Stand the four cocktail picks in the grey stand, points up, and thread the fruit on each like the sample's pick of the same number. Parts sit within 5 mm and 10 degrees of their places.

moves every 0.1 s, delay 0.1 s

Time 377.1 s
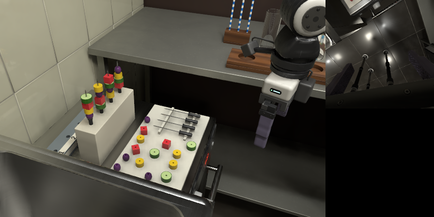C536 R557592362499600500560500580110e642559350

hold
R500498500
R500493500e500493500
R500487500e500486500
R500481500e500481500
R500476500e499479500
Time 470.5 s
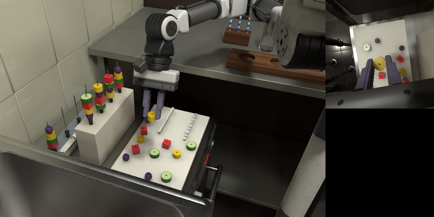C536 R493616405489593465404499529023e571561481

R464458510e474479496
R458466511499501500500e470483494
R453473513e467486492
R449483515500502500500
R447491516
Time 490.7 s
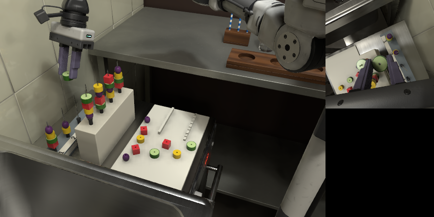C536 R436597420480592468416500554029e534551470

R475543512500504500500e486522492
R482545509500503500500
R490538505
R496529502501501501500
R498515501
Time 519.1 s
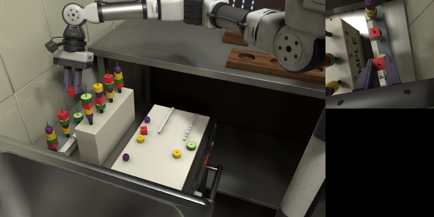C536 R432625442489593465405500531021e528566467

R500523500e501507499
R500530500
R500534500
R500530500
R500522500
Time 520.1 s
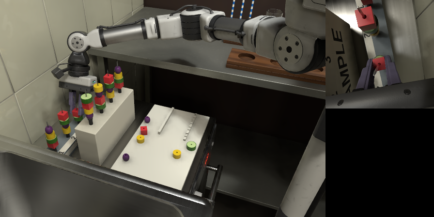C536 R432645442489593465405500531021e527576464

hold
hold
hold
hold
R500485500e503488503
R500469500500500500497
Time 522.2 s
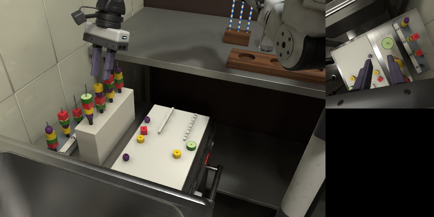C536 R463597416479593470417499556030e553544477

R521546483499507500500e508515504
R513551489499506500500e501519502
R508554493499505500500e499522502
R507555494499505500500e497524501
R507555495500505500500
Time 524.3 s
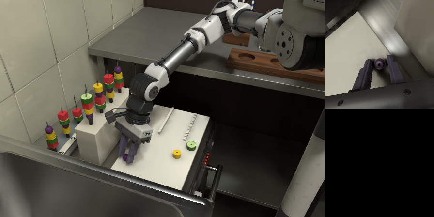C536 R474660406473593474430500572030e554574477

hold
hold
hold
hold
hold
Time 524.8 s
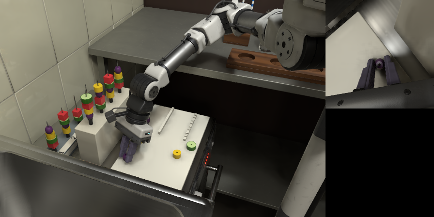C536 R474660405473593473430500572019e554574477

R500498501
R500485501
R500470500e500479503
R498456501500499500500
R496448503500498500500
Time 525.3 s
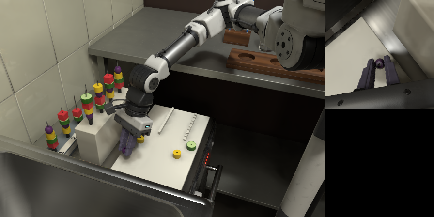C536 R474651406473593473430500572019e555570478

R495445504500497500500
R494446505500496500500
R493446505500496500500e502468499
R493446505500496500500e503470499
R491446507500496500500e502475498
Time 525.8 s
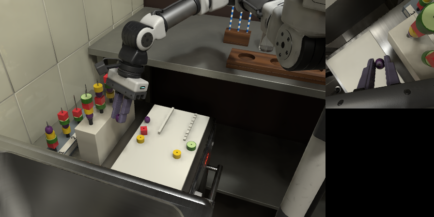C536 R471621408474593472426499567019e557553479

R489447510500496500500e500480497
R481453515500495500500e496485497
R473460521500494500500e489492496
R465473528499493499500e482498495
R461485532499492499500
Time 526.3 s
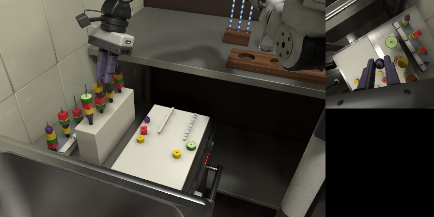C536 R461595417477593470420500560019e555543477

R458494534500492500500
R457500535501493501500e470509490
R458508535501493501500e469508488
R462517532501493500500
R469530525501495500500
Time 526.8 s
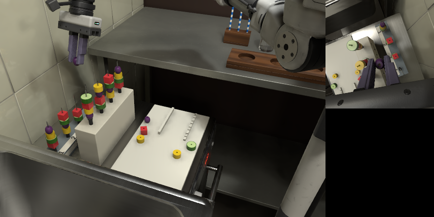C536 R439594436482592466412500547019e540547472

R478541518501497501500
R489548510e493523497
R497549504
R500541501500500500500
R500529500
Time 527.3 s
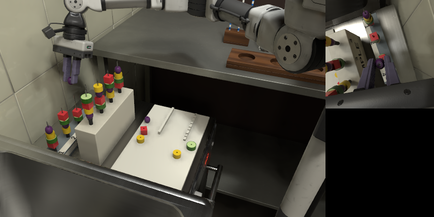C536 R432617442484593466410500543019e531559469

R500515500
R500505500
hold
hold
R500503500e500497500
R501507500
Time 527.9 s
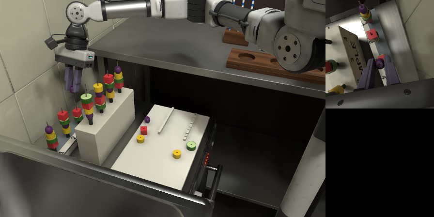C536 R431623442484592466410500543019e531564468

R501509500
R500511500
R500519500
R500528500
R500529500
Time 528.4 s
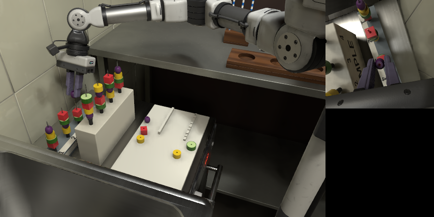C536 R432629442484592466410500543019e531567468

R500525500e500509498
R500516500e500503499
R500507500501500500513e500503499
R500503500e499502499
hold
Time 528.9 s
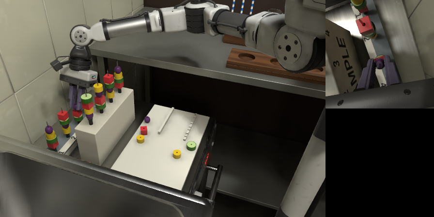C536 R432640442484593466410500543019e530572467

hold
hold
hold
R500485500
R501469500500500500504
R505456498e508478507
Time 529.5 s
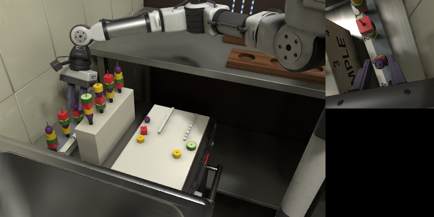C536 R432638442484593466410500543032e531571467

R510450496e512471509
R514447495500499500500e513471509
R518448493
R525454490499498500500e521478510
R533462488499498499500e527478511
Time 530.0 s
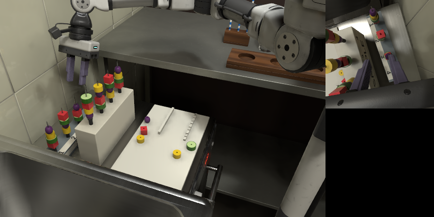C536 R438611440483593467410499543036e537557472

R542473485500498499500e532483512
R548483482500497500500e536489512
R550491481499497500500e540496512
R551499480499497499500e539499510
R552505480499497499500e539502508
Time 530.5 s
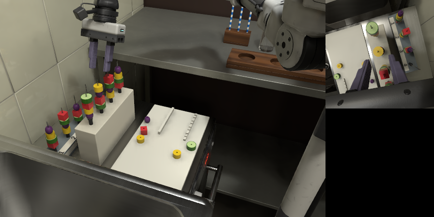C536 R460598431484593466408499539036e555549478

R551511480e538504506
R548519481499498499500e536510505
R544527483499497499500e534513504
R539536486e530516502
R534542487500498500500e526518501
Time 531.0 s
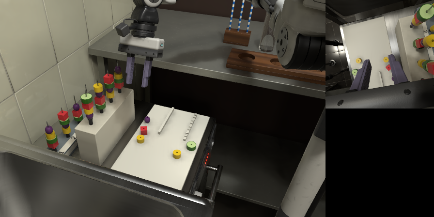C536 R486605421486593465406499535036e575552481

R530545488500498500500
R527546489500498500500
R526546490
R527547490500499500500e518519497
R527547490500498500500
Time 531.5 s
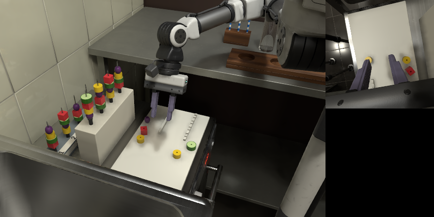C536 R503630414487593465405499532036e587564480

R525545491
R517539494
R509530497
R504517499
hold
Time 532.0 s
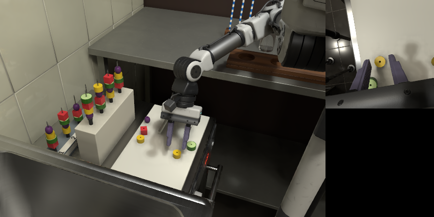C536 R513652410488593464405499530036e594575478

hold
hold
R500500500
R500502500
R500510500500499499500
R500517500
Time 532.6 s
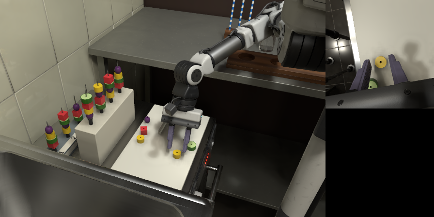C536 R513654410488593465405499530036e594576478

R500515500
R500508500
hold
hold
R500500500500500500485
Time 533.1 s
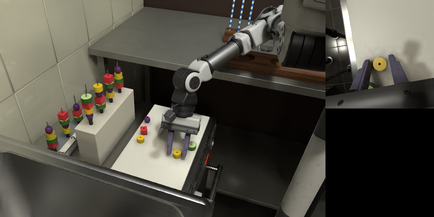C536 R513660410489593464404500530036e593579477

hold
hold
hold
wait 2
R500498501
R500485501500500500497
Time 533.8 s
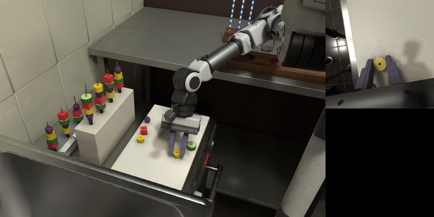C536 R513660410489593464404500530024e593579477

R499470501500500500497
R492458502500500500497
R485452505500500500497e491473506
R479450507500500500497e487473506
R476451509500500500497e484476504
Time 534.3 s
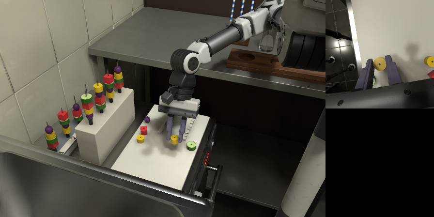C536 R510642411489593465405500530024e592569479

R474451509499500500497e483478503
R473452509499500500497e482478503
R473452510500500500497
R473452510500500500497
R470454511500500500497e478481500
